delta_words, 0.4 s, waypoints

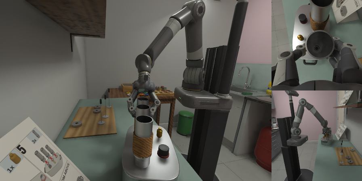R 41 238 540, -3 81 -59, -100 -1 3, 54, tips 0 -37 175, 30 31 178, 0 40 178, -30 31 177. Base. Camera 419, 1 24 97, 100 -4 0

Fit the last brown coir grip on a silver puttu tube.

R down 13 near 1 tipaway 0 close 15t500524493i500491497m500482497r500490498 B500500500
